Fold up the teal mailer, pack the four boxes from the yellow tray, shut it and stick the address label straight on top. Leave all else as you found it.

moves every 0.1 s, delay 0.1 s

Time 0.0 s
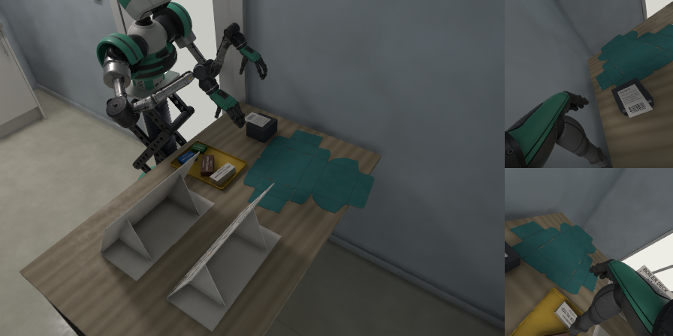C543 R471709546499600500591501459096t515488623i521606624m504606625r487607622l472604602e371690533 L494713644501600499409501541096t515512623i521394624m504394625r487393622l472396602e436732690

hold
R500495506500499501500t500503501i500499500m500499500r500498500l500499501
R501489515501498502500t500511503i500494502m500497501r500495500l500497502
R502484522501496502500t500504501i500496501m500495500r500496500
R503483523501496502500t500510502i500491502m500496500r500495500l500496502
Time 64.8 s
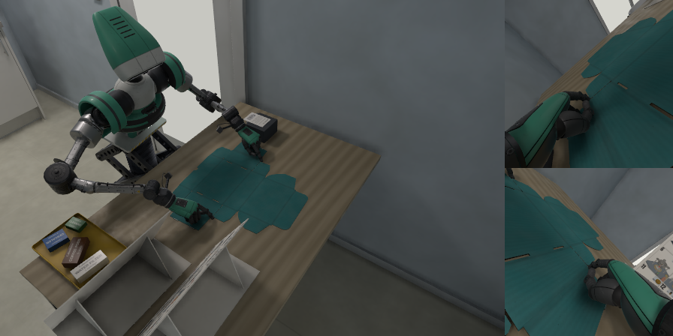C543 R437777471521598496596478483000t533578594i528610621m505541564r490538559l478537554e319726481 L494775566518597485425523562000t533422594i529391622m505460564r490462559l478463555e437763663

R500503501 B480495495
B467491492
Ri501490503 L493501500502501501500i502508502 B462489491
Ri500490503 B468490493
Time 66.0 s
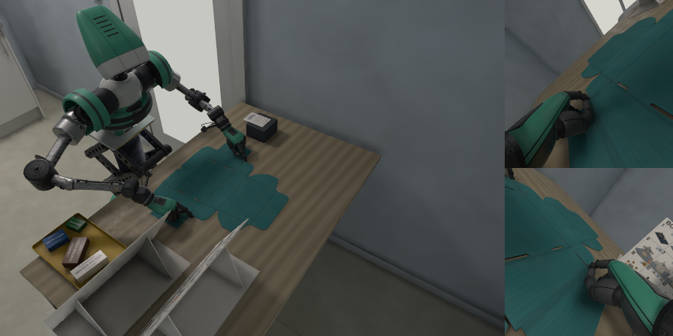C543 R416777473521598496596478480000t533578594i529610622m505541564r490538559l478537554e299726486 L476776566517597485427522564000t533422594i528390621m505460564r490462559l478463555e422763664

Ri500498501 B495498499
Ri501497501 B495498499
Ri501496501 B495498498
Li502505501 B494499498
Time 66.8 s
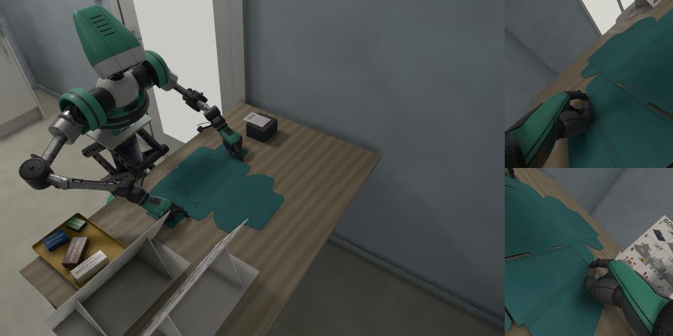C543 R410778474521598496596479479000t533578594i529612620m505541564r490538559l478537554e293726488 L471776567517598486427522565000t533422594i528389621m505460564r490462559l478463555e417763665

Li502506502 B491497498
Ri500493502 Li502506502 B491497498
Ri500492502 B490497498
B490497498
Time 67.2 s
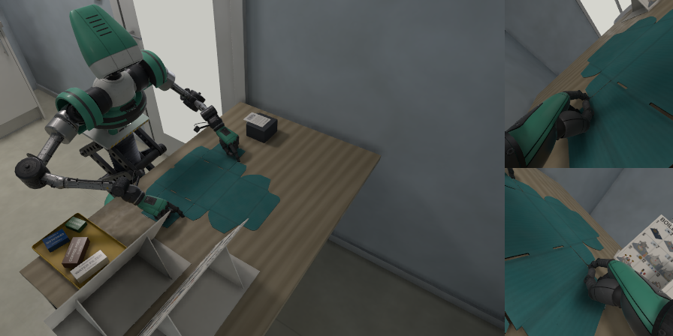C543 R406777475521598495595479479000t533578594i529609621m505541564r490538559l478537554e289726489 L467776567517598485427522565000t533422594i529390621m505460564r490462559l478463555e414763665

Ri500492503 Li501506502 B490497498
B490497497
B489497497
Ri500493503 Li501506503 B489497497
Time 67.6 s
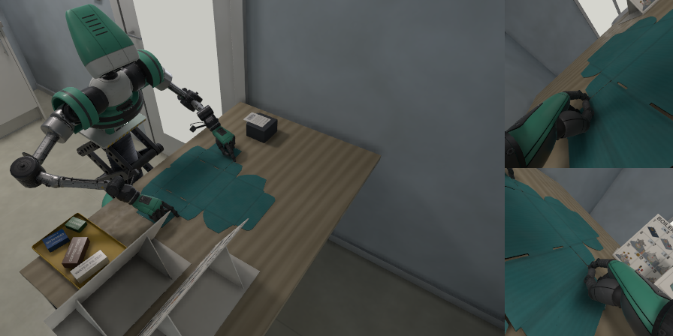C543 R400777475521598495595478478000t533578594i529609621m505541564r490538559l478537554e284726490 L462776567516598485428522566000t533422594i529390621m505460564r490462559l478463555e410763666

B489497498
Ri500494502 B489497498
Li501505502 B489497497
Li502504502 B489496497
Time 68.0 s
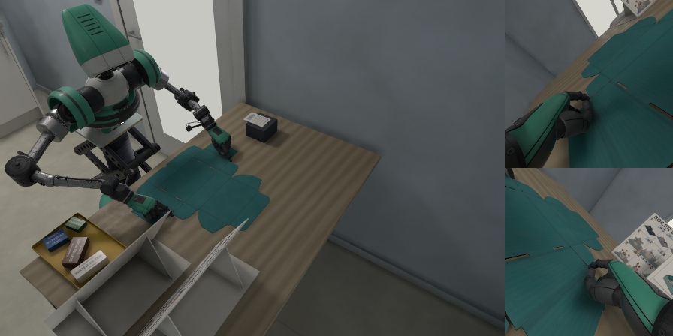C543 R394777476521598495595478477000t533578594i529609621m505541564r490538559l478537554e278726492 L457776567516597485428522566000t533422594i529389622m505460564r490462559l478463555e406763667

Li502504501 B489496497
Ri501494502 Li502505502 B489497498
Li501507502 B489497497
Li502505501 B489497498
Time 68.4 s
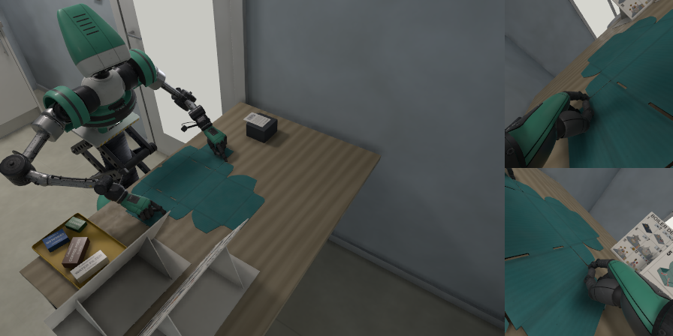C543 R389777477521598495595478477000t533578594i529610621m505541564r490538559l478537554e273726493 L453776568516598485429522567000t533422594i529388621m505460564r490462559l478463555e402763667

B489497497
Ri500494502 Li502506502 B489497498
Li501507502 B489497497
Li501508502 B490497498
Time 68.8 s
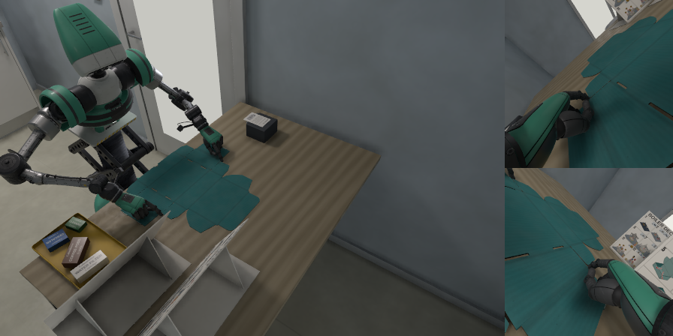C543 R384777478521598495595478476000t533578594i529610621m505541564r490538559l478537554e267726495 L448776568516598485429522567000t533422594i529389621m505460564r490462559l478463555e398763668

B490497498
B490497498
Li501507502 B490497497
B491497498
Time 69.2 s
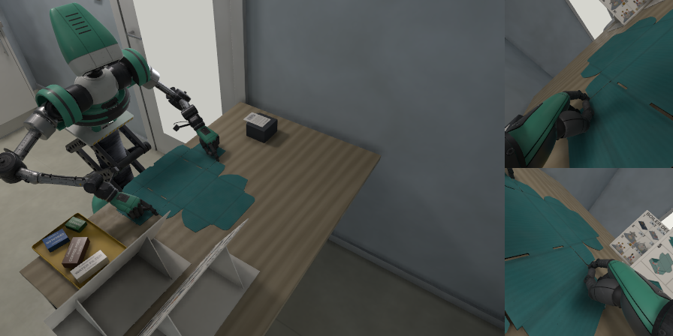C543 R378777478521598495595478475000t533578594i529610621m505541564r490538559l478537554e263726497 L443776568516597485430522568000t533422594i529391621m505460564r490462559l478463555e394763669

Li501506502 B492497498
B492498498
B493498498
B493498499
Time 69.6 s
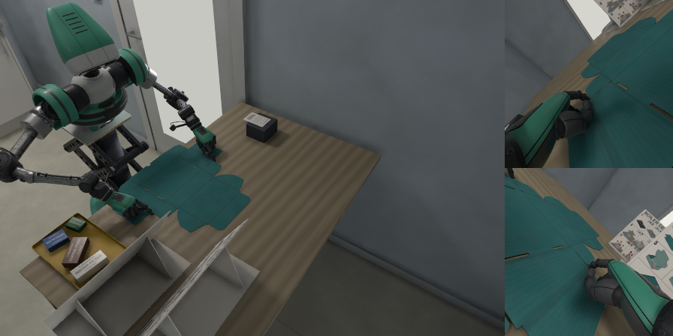C543 R375777479521598494594478475000t533578594i529610621m505541564r490538559l478537554e259726498 L440776568516597485430522568000t533422594i528391621m505460564r490462559l478463555e391763669

Ri500493503 B493498499
B494498498
Li502507503 B495498498
Ri500494502 B495499499
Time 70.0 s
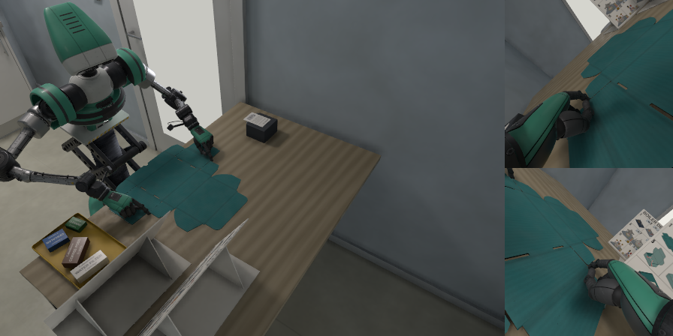C543 R372777479521598494594478475000t533578594i529610622m505541564r490538559l478537554e256726499 L437775569516597484430522568000t533422594i528391622m505460564r490462559l478463555e389763669

Ri500493502 Li502505502 B495499499
B497499499
Ri500494502 B497499499
Ri500494502
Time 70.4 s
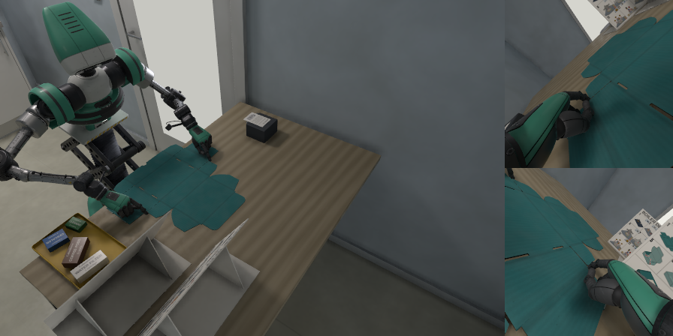C543 R370777480521598494594478474000t533578594i529611621m505541564r490538559l478537554e254726499 L436775569516597484431522568000t533422594i528391622m505460564r490462559l478463555e387763670

B498499500
hold
Ri500493502 B499500500
B495499498
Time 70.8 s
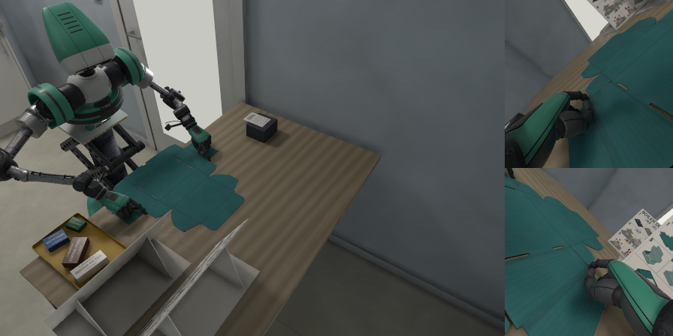C543 R369777480521598494594478474000t533578594i529610621m505541564r490538559l478537554e253726500 L435775569516597484431522568000t533422594i529391622m505460564r490462559l478463555e387763670

Li502505501 B491497498
B491497498
Ri500492503
Ri500493502
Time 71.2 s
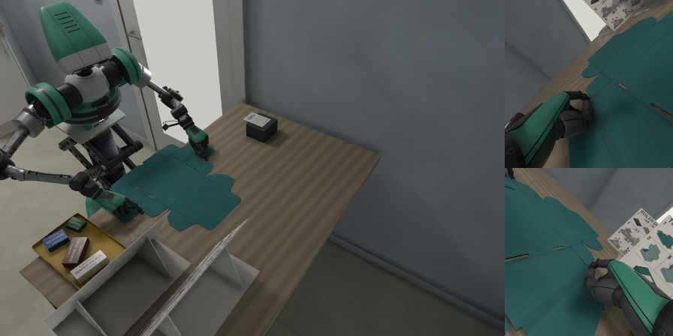C543 R365777481521598494594478474000t533578594i529609622m505541564r490538559l478537554e250726501 L431775569516597484431522569000t533422594i529392622m505460564r490462559l478463555e384763671

Ri500494502 Li501504502
hold
hold
Ri501498501 Li500501500
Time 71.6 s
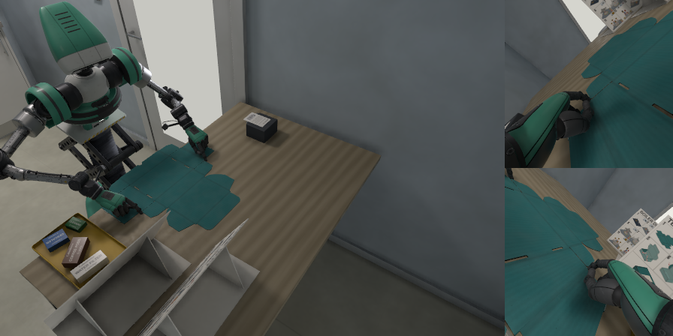C543 R366777480521598494594478474000t533578594i528607622m505541564r490538559l478537554e250726501 L431775569516597484431523569000t533422594i530393622m505460564r490462559l478463555e384763671

hold
Ri501498501 Li500501500
Ri501499500 Li500501500
Li500500501
R501501500500500500500 L501501500500500500500
R502500504i501499500 L501500504i500499500
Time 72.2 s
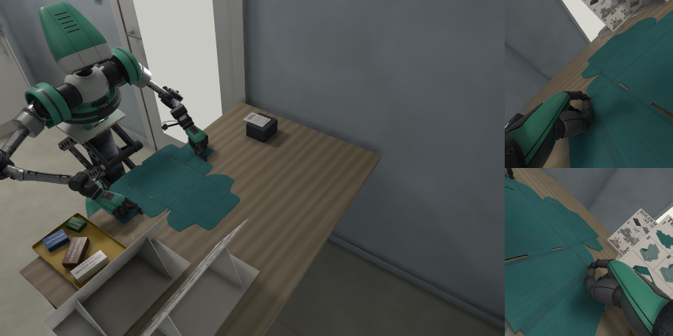C543 R366777480522597494594478474000t533578594i528608622m505541564r490538559l478537554e249725501 L431775569516597484431523569000t533422594i529392622m505460564r490462559l478463555e384763671

R502500509i501500500 L502501509
R503500513 L502500513
R503500515500499501500 L501500515
R503500516i502500500 L500500517i499501500
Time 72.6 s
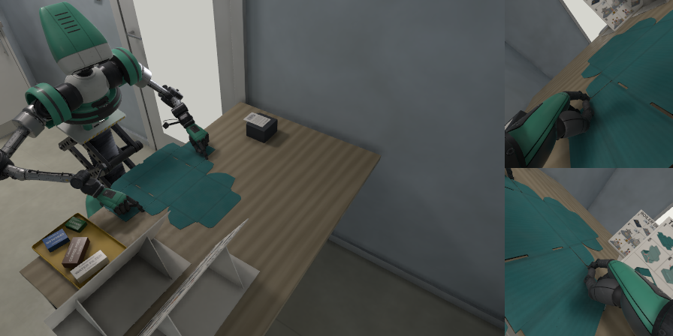C543 R367777485521598494594478474000t533578594i528608622m505541564r490538559l478537554e250726501 L432775574516597484431523569000t533422594i529390621m505460564r490462559l478463555e384763675

R502500517 L501500517500499500500
R502500517500499500500i502501500 L501501517
R503500516 L501500517
R503501515 L500500516
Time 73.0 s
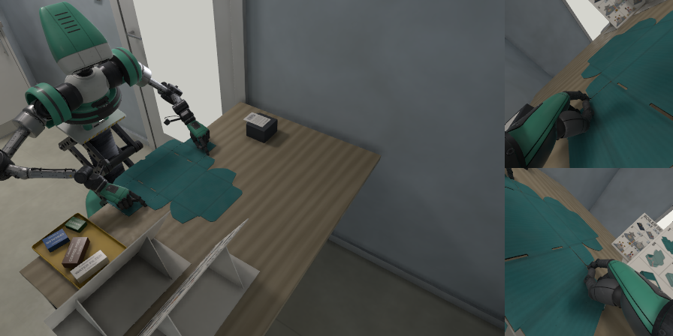C543 R368777492521597494594478475000t533578594i529609622m505541564r490538559l478537554e250727501 L433775582517597484431523568000t533422594i528390621m505460564r490462559l478463555e382761682

R502501515 L500501515501499501500
R502500514 L501501513i501501500
R502499510i501500500 L502499512
R502494502500498500500 L504491508
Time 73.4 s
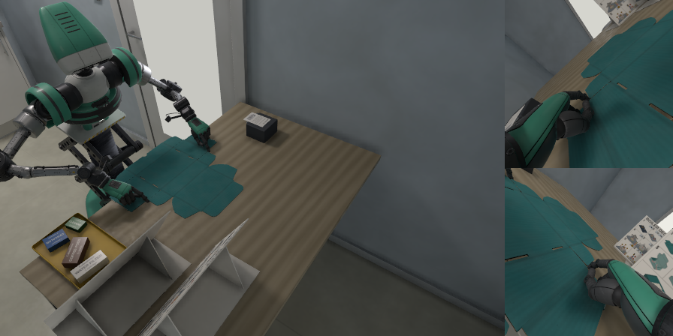C543 R369777496521598494594478475000t533578594i529610622m505541564r490538559l478537554e251729501 L433775586516597485430522568000t533422594i529390621m505460564r490462559l478463555e381759687

R501486493500497500500 L503481505500501500500
R500475482500493499500i500501500 L491468504500503500500i500499500
R498467475500488499500i499500500 L479462506500506500500
R497461471499485498500 L475469508500512500500
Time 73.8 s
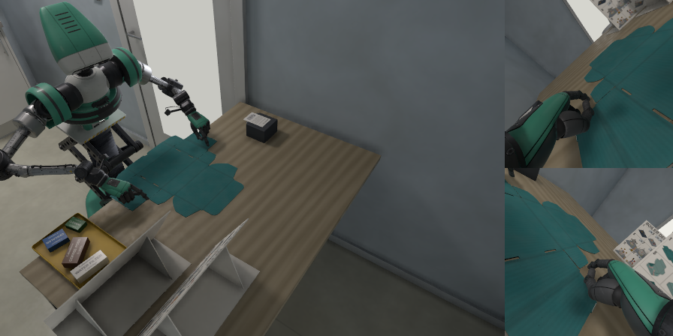C543 R369768491523597496596477484000t533578594i530610622m505541564r490538559l478537554e250724500 L430764588515597484433523571000t533422594i529390621m505460564r490462559l478463555e384756689

R497463474499485498500 L477480510500517500500
R499477485500490498500 L480489511500520500500
R500492495 L483492510500520500500
L484493509501520501500
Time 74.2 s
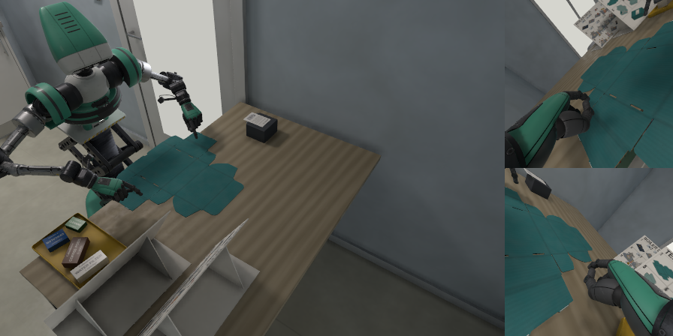C543 R368758484525597499597475498000t533578594i529610622m505541564r490538559l478537554e250722500 L421758593512597480453523585000t533422594i529390621m505460564r490462559l478463555e383750698

L485493507500518501500
R500500500 L491496504500512500500
L496499502
hold
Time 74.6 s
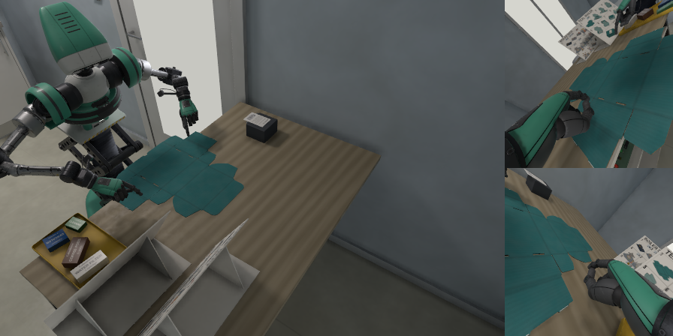C543 R368758484525597499597475498000t533578594i529610622m505541564r490538559l478537554e250722500 L417756595508597479469522592000t533422594i529390621m505460564r490462559l478463555e383746702

hold
hold
hold
R499500500
L500501499
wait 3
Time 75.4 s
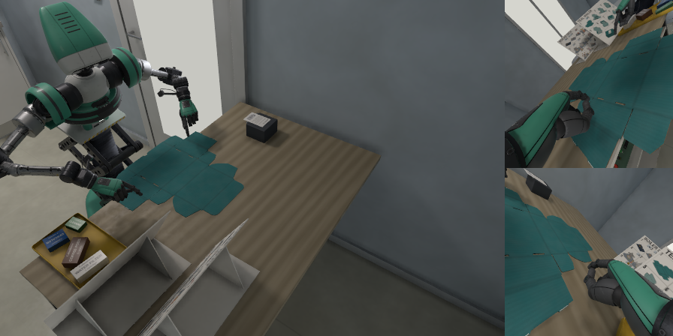C543 R368758484525597499597475498000t533578594i529610622m505541564r490538559l478537554e250722500 L417757594508597479469522592000t533422594i529390621m505460564r490462559l478463555e383747701

Rt502501500i500503499m500499502
Rt511506498i499509496m500498518r500498508l500500502
Rt518513493i499522487m499525554r499506539l500499520
Rt519519487i498525483m499582555r495551561l492523546
Rt513519481i498522481m499613514r494597537l481570539
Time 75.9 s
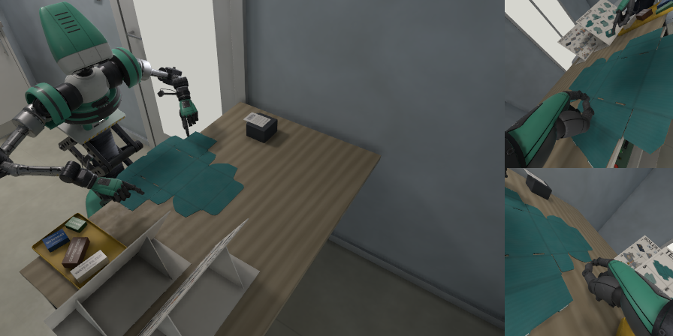C543 R368758484525597499597475498000t552590589i528631610m504566620r489545602l478537579e250722500 L417757594508597479469522592000t533422594i529390621m505460564r490462559l478463555e383747701

Rr493598498l480579512
Rt499508491m500537477l489557487
Rt499504496i500503497m500509491r499519485l498524484
Rt499501500r500506494l502510492
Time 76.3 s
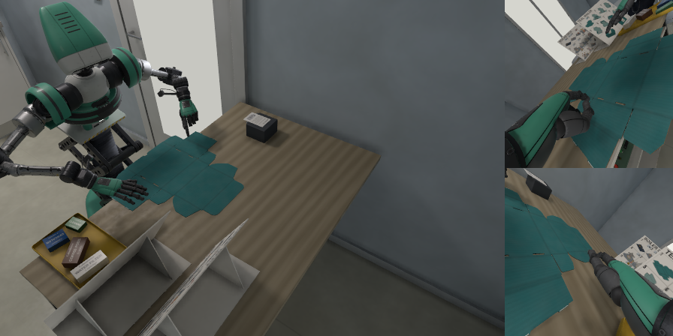C543 R368758484525597499597475498028t556604573i527643597m504652602r482643600l459620588e250722500 L417757594508597479469522592000t533422594i529390621m505460564r490462559l478463555e383747701

R504504493500497500500l501505495 L493500501500505501500
R512510481500493500500 L483501501501512501500
R519514472500490499500 L476502501501517501500
R521517470500489499500l500499500 L473503500501519501500
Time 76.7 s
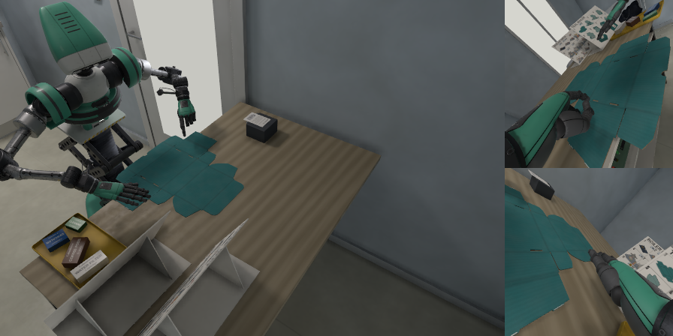C543 R373762475526597502596474508029t556604574i527644597m504653602r482645598l460621588e257728499 L410757595504598479485521597000t533422594i529390621m505460564r490462559l478463555e382746703

R521518473500489499500t501499500l500499501 L473503500501520501500
R521519476500490499500t501500500l500502497 L473503499502520501500
R522522480500492499500t499500500 L473506499502520501500
R523525485500493499500t499500500 L473509498501520501500
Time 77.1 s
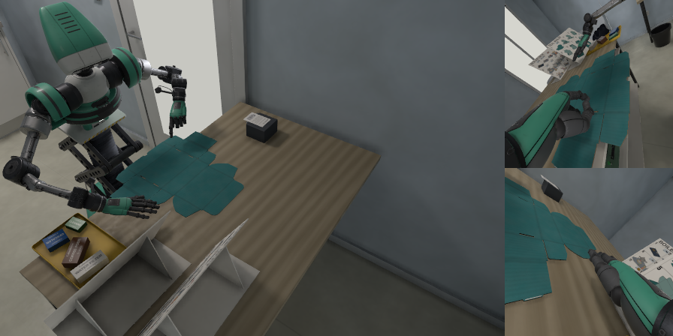C543 R381770467527596506594473520030t556604574i527644597m504653602r482645598l461620589e275735499 L400759595499598481509519598000t533422594i529390621m505460564r490462559l478463555e383745702

R522529491499496500500 L477521498501517500500
R521530497499498500500 L484535498501512500500
R516524501t501500500 L490537499
R508511501 L495525500500502501500
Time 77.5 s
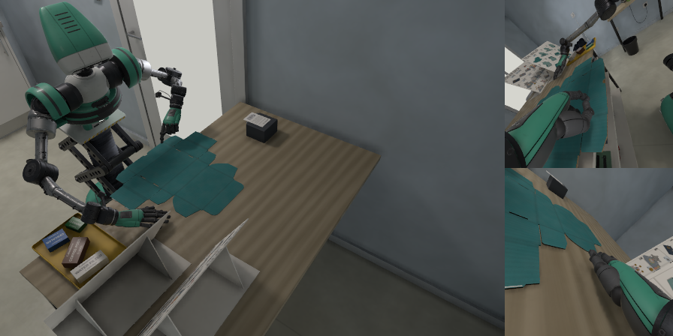C543 R389781465526596508593473524030t555604574i527644597m504653602r482645598l461620589e288739502 L393771594495598483526517595000t533422594i529390621m505460564r490462559l478463555e380749702

L498514501
L498511501
L499511501
L499512501
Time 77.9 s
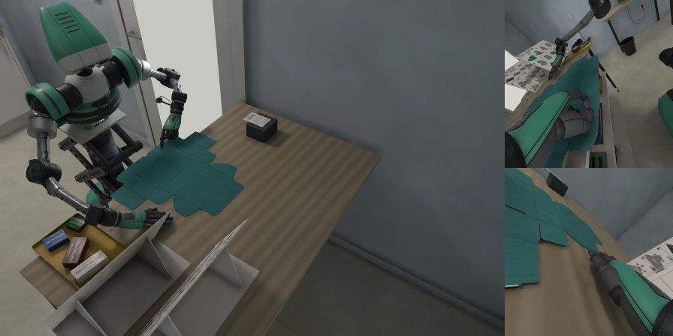C543 R389782465527596507593473524029t556604574i527644597m504653602r482645598l461620589e289739502 L392776594495598483526518595000t533422594i529389621m505460564r490462559l478463555e378750703

L499512501
L499512500
R506500504 L499508500i500502501
R517502510
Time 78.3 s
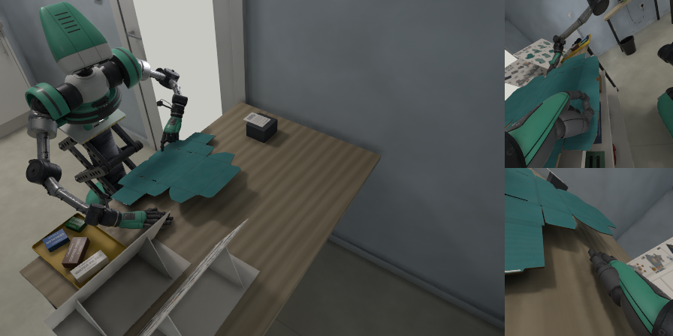C543 R390782465527596507593473524029t556604574i527644597m504653602r482645598l461620589e289739503 L392781594495598483526518595000t533422594i529389621m505460564r490462559l478463555e377751703

R525503515 L500501501i500502501
R526503517e517498504 Li500502501
R525501518
R523500519 L500500500i500503501
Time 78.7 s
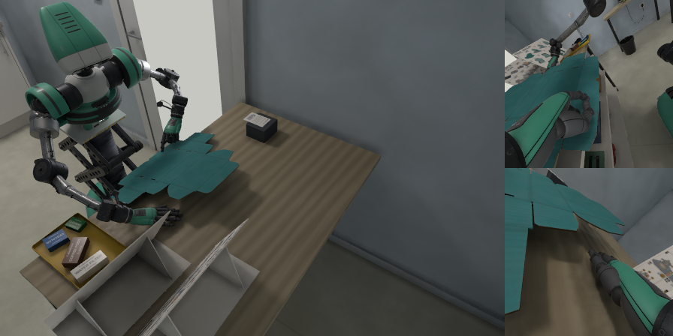C543 R400783472526596507593473524029t556604574i527644597m504653602r482645598l461620589e296739504 L392781595495598483526518595000t533422594i529390621m505460564r490462559l478463555e377750703

R522500521
R522501521
R517500516
hold
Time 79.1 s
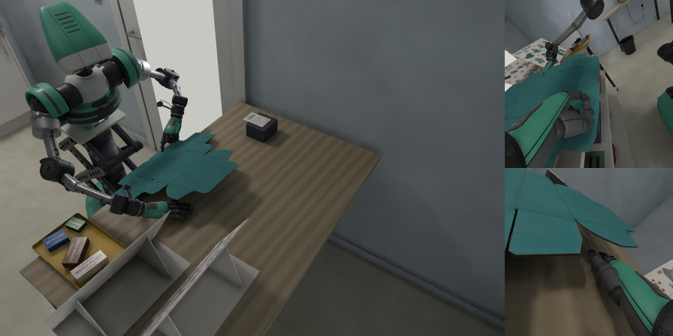C543 R409784479526596507593473524029t556604574i527644597m504653602r482645598l461620589e301739507 L392781595495598483526518595000t533422594i529391622m505460564r490462559l478463555e377750703

R502499502
Li499501500
hold
L500494499
